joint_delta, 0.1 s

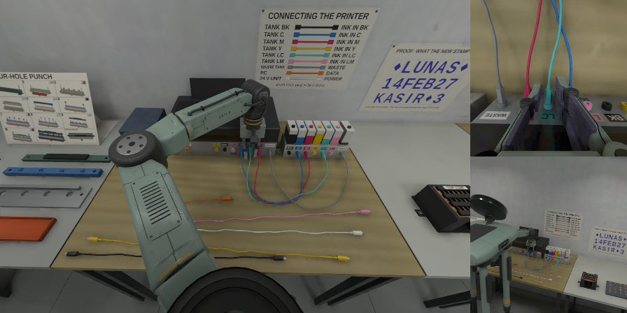R joints -40 93 86 92 -93 -93 -52, 772 -60 57, 0 0 -100, 0 100 0, 22. Torso joints 620. Base. Head 0 45. Camera 237 0 572, 71 0 -71, 0 -100 0

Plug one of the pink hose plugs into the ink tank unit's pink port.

R501510486500490487498500 B500500500
